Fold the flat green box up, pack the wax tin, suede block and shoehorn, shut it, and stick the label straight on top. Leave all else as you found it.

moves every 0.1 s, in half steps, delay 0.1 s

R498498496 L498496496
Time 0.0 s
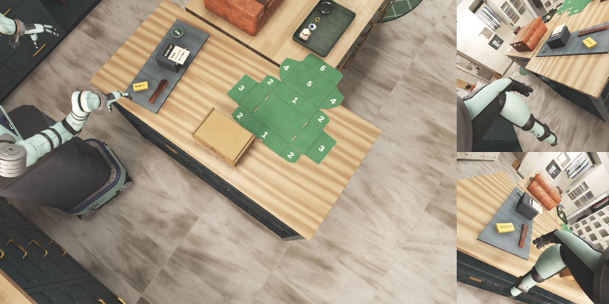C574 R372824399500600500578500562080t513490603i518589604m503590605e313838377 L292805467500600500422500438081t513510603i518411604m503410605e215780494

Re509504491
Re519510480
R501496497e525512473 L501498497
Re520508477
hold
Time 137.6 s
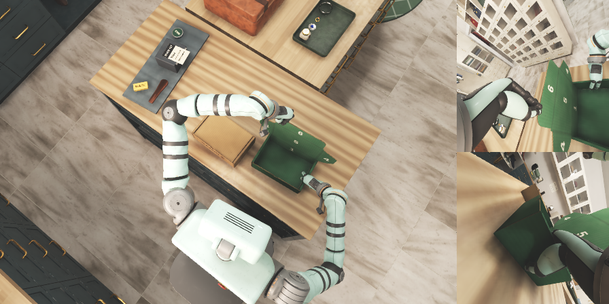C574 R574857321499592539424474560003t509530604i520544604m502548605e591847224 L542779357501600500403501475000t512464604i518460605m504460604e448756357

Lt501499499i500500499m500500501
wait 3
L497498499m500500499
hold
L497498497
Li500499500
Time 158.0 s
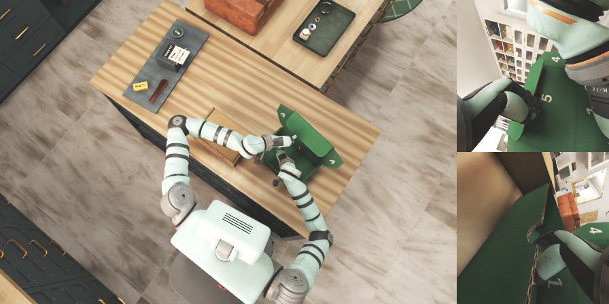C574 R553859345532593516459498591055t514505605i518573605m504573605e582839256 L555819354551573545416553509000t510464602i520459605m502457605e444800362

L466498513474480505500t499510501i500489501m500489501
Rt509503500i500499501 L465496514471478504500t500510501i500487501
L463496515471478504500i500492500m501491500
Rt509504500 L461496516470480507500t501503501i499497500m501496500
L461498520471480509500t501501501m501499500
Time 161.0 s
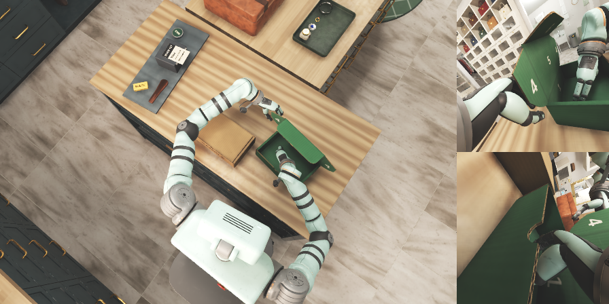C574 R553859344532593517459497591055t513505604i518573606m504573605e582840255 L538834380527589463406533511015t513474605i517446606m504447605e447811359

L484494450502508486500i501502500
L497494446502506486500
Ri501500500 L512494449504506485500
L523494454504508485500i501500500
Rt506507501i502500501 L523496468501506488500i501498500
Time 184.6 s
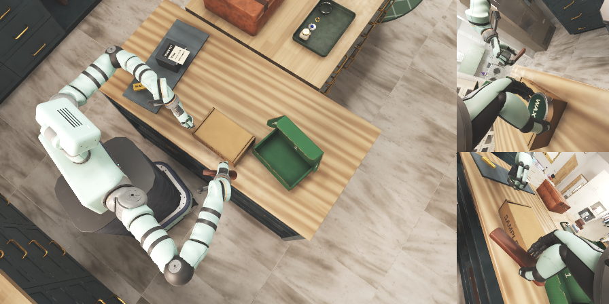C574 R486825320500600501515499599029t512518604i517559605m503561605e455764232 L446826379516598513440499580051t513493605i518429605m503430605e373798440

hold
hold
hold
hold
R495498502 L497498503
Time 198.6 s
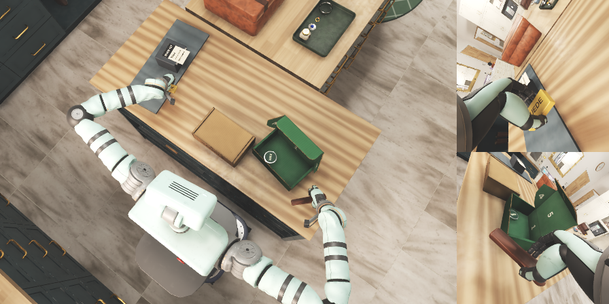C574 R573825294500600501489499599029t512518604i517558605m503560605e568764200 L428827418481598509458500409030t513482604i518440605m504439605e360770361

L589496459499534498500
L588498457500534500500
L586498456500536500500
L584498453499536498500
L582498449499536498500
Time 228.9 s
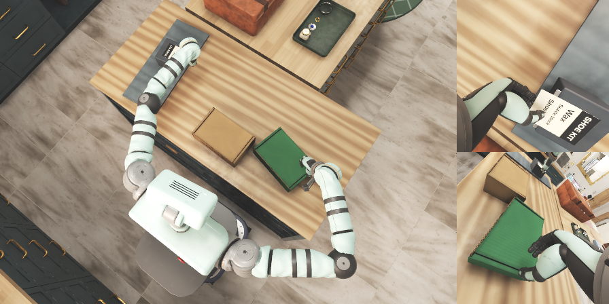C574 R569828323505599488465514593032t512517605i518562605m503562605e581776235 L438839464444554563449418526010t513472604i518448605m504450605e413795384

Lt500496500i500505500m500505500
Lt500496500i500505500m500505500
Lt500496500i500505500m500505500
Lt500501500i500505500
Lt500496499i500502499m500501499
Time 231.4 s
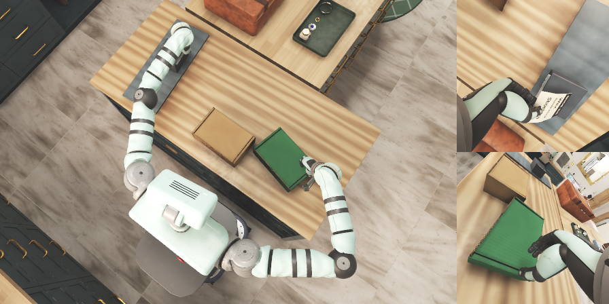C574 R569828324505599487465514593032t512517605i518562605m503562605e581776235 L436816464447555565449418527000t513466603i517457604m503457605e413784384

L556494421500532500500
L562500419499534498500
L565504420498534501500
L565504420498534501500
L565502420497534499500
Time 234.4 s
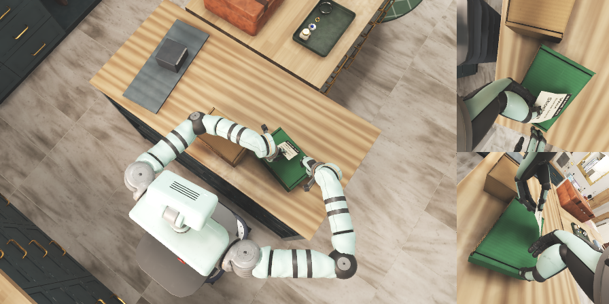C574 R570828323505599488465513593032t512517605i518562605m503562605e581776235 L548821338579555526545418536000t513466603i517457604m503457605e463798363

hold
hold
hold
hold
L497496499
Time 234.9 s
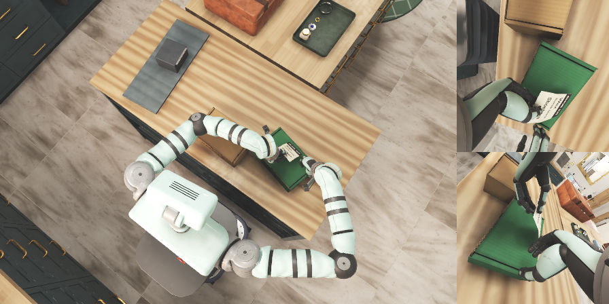C574 R570828323505599488465513593032t512517605i518562605m503562605e581776235 L548821338580555525545418536000t513466603i517457604m503457605e463798363

L496496502
hold
hold
hold
hold
R492500517 L497512497503504503500
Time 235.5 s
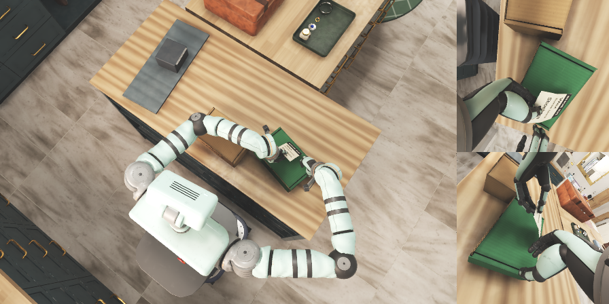C574 R570828323505599488465513593032t512517605i518562605m503562605e581776235 L548821339580555525545418536000t513466603i517457604m503457605e462798363

R487504534 L495526494507508506500
R486506542 L490530492502506508500
R486506542 L485528491495502509500
R485504540500500500500 L485524491492500510500
R486504537 L487522491487500515500
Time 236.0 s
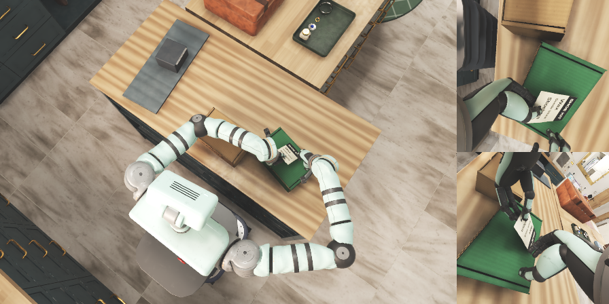C574 R567830332505599487465514593032t512517605i518562605m503562605e581778244 L546828337578559523551421534000t513466603i517457604m503457605e462801362

R486504537 L488524492486500517500
R486504537 L490524493488500517500
R490502522 L494514496
R494498507
L497496499500500500500
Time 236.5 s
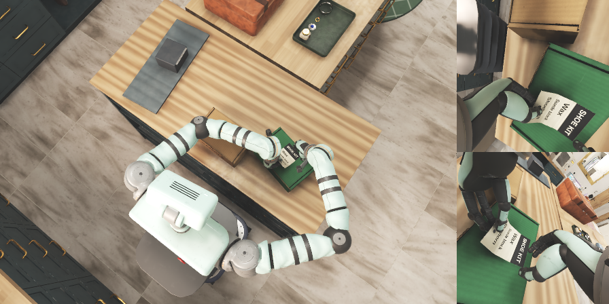C574 R565832342505599487465514593032t512517605i518562605m503562605e580781254 L544835335569571516560432541000t513466603i517457604m503457605e464802361

hold
hold
R484512499
R473528499
R475530498
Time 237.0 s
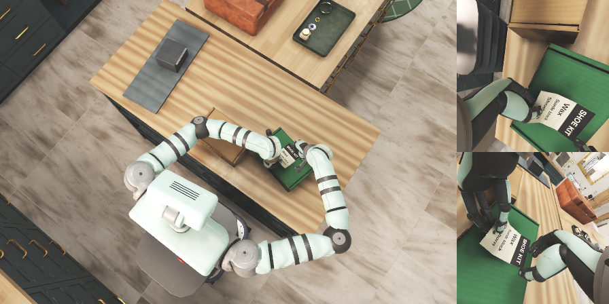C574 R563834342505599487465514593032t512517605i518562605m503562605e580782254 L544835335569571516560432541000t513466603i517457604m503457605e464802361

R479526498 Lt499490496m501504497
R487520500
R495516498
R497512497
hold
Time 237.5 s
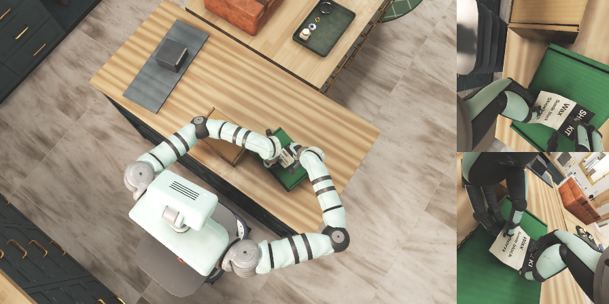C574 R560840342505599488465513593031t512517605i517561605m503561605e580785255 L544835335569571516560432541000t512466603i517457604m504457604e464802361

hold
Lt500493498i500503499m500503499
Ri501502501 Lt500498499i500501499m500501499
Lt500501500i500499500m500499500
Ri501503501 Lt500501500i500499500m500499500
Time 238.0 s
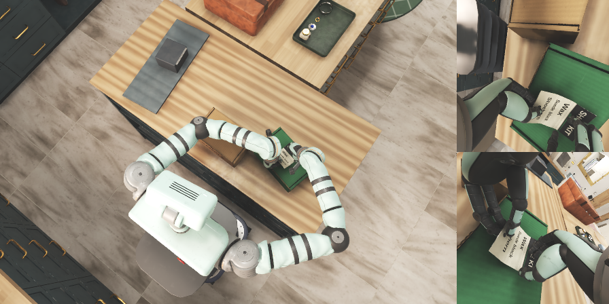C574 R559840342505599489465512593030t512517605i517560605m503561605e580785255 L544835335569571516560432541000t512466603i517457604m504457604e464802361

Rm500502501 Lt500502500i500498500m500498500
Lt500502500i500497500m500498500
Ri501504501 Lt500504500i500495500m500496500
Rm500503502 Lt500502500i500495500
hold
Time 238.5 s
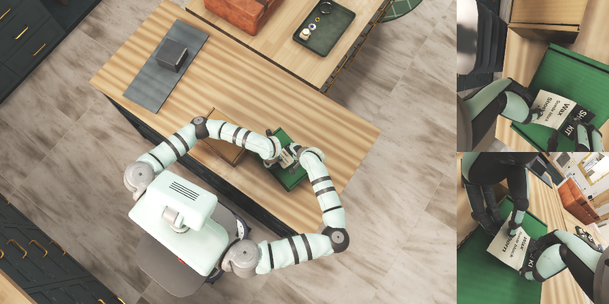C574 R559840342505599489465512593030t512517605i518560605m503561605e580785255 L544835335569571516560432541003t512469604i517454604m504453604e464802361

Ri501504501 Li500497501
Ri501505501 L495496498i500499501
L489494494i500501500
L482490489m500500499
Rm500504502 L476488482
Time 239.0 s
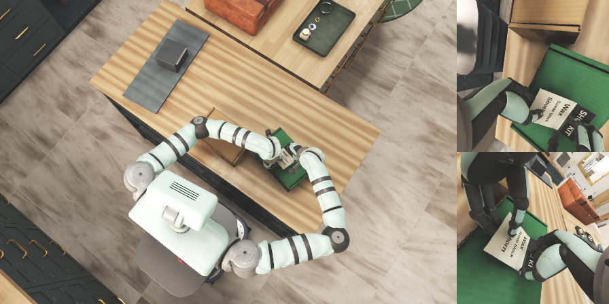C574 R559840342505599489465512593030t512517605i518561605m504561605e580785255 L543835335569571516560432541007t512470603i517450605m504450605e463802361

Ri500505501 L476488482t500501500i500499500m500498500e494506505
L475488483t500502501i500498501m500497501e493502508
L468484484498498501500t500503501i500497501
L457474507498490501500
Ri499505501m500505501 L450466534500484500500m499499500
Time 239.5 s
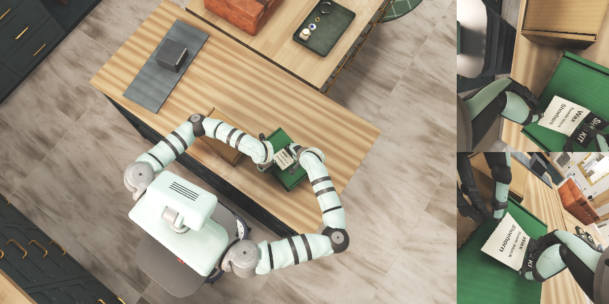C574 R559840342505599489465512593031t512517605i518561605m503561605e580785255 L536832330569570516560432542011t512472604i517449605m504449605e461801364

L449462552500480500500
L449460561498478501500
L449460563498476501500
R502510499 L451460562501476502500t500501500
L451460562501476502500e446470527
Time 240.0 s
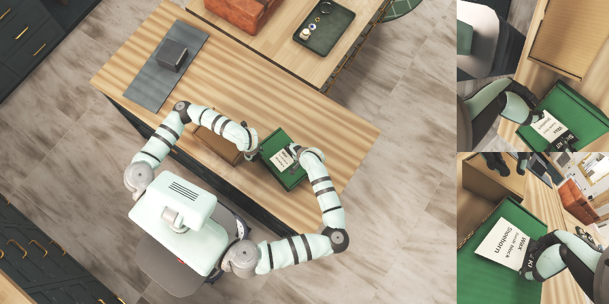C574 R559840341505599489464512593031t512517605i518561606m503562605e580785255 L522822343565570529550432553013t512473604i517448605m503448605e447793375

L454462558500478500500
L470478536500488500500
Ri500505500 L492492510
hold
L502498499
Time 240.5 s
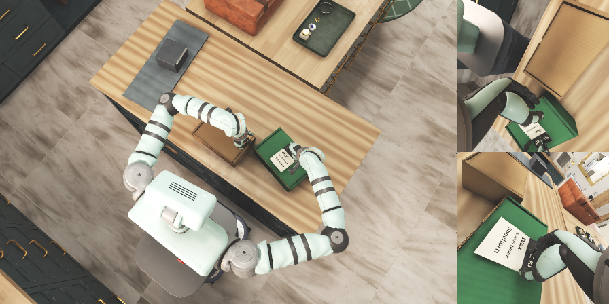C574 R559840342505599489464512593031t512517605i518561606m503562605e580785255 L513815355560570538542432560014t512474604i517448605m503448605e436787380

hold
hold
L501500502
Ri499506501m500504502
hold
hold
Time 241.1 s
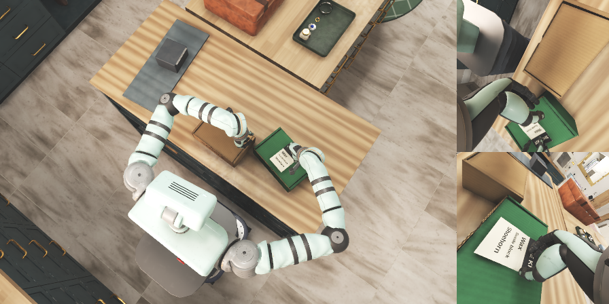C574 R559840342505599489464512593031t512517605i518561605m504562605e580785255 L513815355560570538542432560014t512474604i517448605m503448605e437787380

R497496497497510499500
R491484495499520498500
R486484493504526498500i500502500
R480490489506532499500i501496499m500498499 L497496497500498500500
R477494488506534499500m500497499e500484496
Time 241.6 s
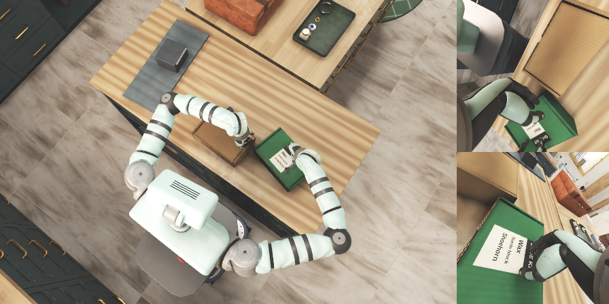C574 R558838341504599489480511597036t512517605i517566606m504566607e581782253 L513815356560571538542432560014t512474604i517448605m503448605e437787380

R476494491506534499500i501496500m500497499
R480496494504534500500i500498500
R481498493504534500500
R479498492506534499500
R479498492507534501500 L497498499
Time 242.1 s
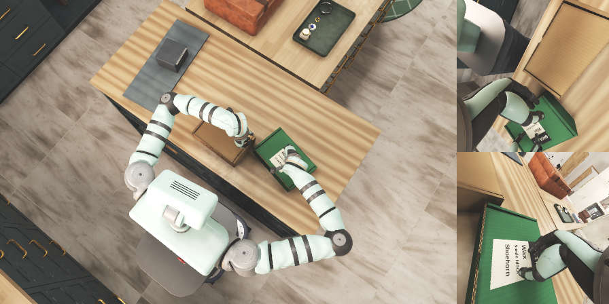C574 R552838339501600495516505599032t512517605i518562605m504562606e581779252 L513815355559571539542432560014t512474604i517448605m503448605e437787380

R479498492507534501500
R479498492506534499500
R481504493506528499500
R487514495504520500500
R492520497502512499500
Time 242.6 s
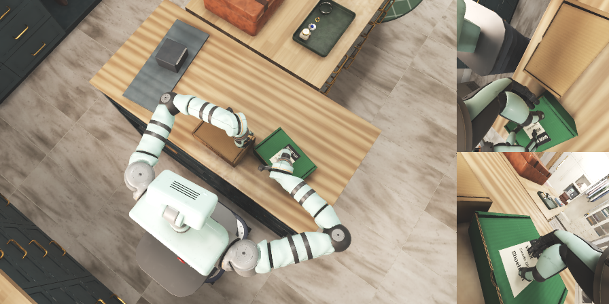C574 R547839337500600501543499590032t512517605i518562605m504562606e580780256 L513815355559571539542432560014t512474604i517448605m503448605e437787380

R495520498500504500500
R497512497
hold
Rt501499500
Rm500499500
R498506496 L498498501t501503500i500497500m500497500
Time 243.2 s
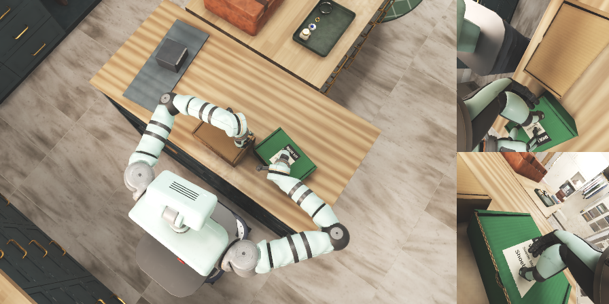C574 R547841337501600502544498590031t512518604i518562605m503562605e580781257 L513815355559570539542432560014t512474604i517448605m503448605e437787380

R499476494m500499501 L491494509t501508500i500491500m500491500
R505442487498496501500t501495501i500503501m500502501 L485488516t500514500i500486500m500486500
R521432464500490500500t500490500i500509500m500509500 L481486517t500515500i500485500m500485500
R534442440502484499500t500487500i500513500m500513500 L479486516
R546454426504480498500 L481488515
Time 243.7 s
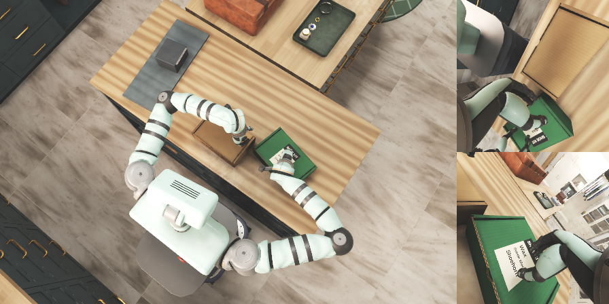C574 R550830332501600502540498592043t513511605i518568606m503567606e581774244 L510813359560571538542432560043t513488605i517433605m503433605e432786381

R551462419504478500500m500506500 L484488518
R552466421504476500500 L483488521
R553466423504476498500 L481488520
R552466421504478498500 L481488520
R549466420504478498500 L481488520
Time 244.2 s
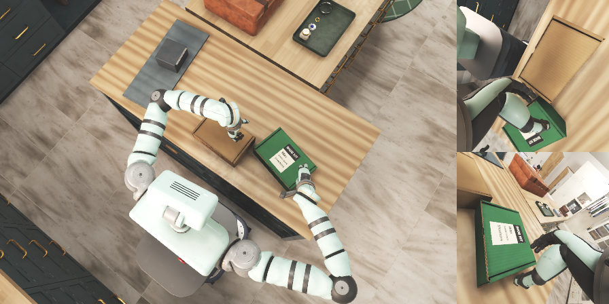C574 R565820310501600507519493598059t513503605i518575605m503575606e573766209 L506811364560571538542432560049t513492605i517430605m503430605e426785383

R550466422504478498500 L481488520
R548468427504480500500 L482490519
R528480456502486499500 L490494511
hold
R500498500 L498498501
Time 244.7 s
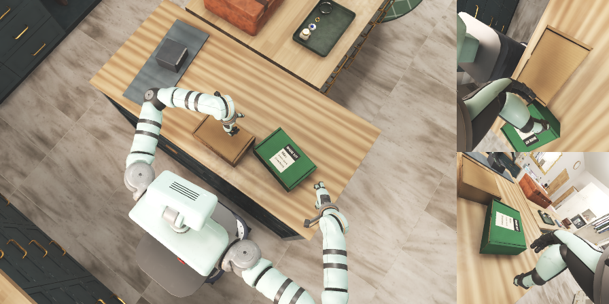C574 R576814294501599511502489599059t513503605i518575605m503575606e563762195 L502809369560570539542432560049t513492605i517430605m503430605e423784383

R498498501500500500500
hold
hold
hold
hold
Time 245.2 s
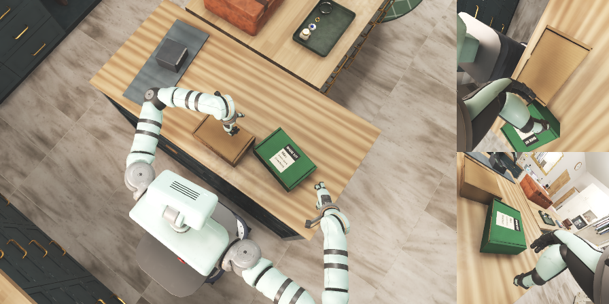C574 R576814294500599511502489599059t513503605i518575605m503575606e563761195 L502809369559571539542432560049t513492605i517430605m503430605e423784383

L496498500
R496498500
hold
hold
R497496499
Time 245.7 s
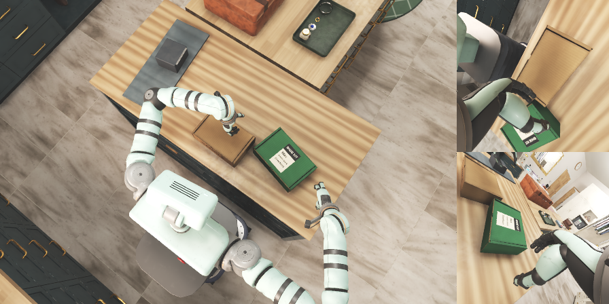C574 R576814294500599510502490599059t513503605i518575605m503575606e563761195 L502809369559571539542432560049t513492605i517430605m503430605e423784383

hold
hold
hold
hold
hold
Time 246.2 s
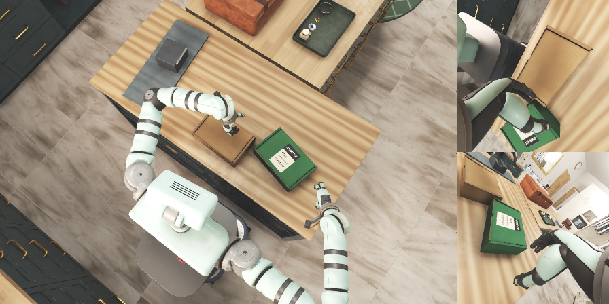C574 R576814294500599510502490599059t513503605i518575605m503575606e563761195 L502809369559571539542432560049t513492605i517430605m503430605e423784383

hold
hold
hold
hold
hold
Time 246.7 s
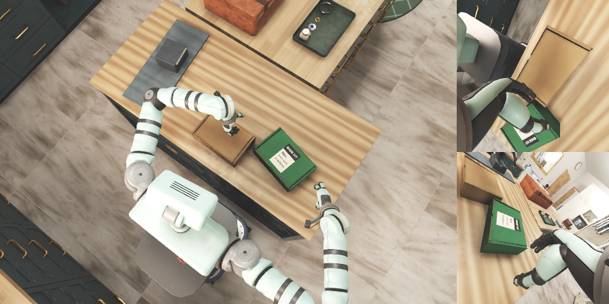C574 R576814294500599510502490599059t513503605i518575605m503575606e563761195 L502809369559571539542432560049t513492605i517430605m503430605e423784383

done
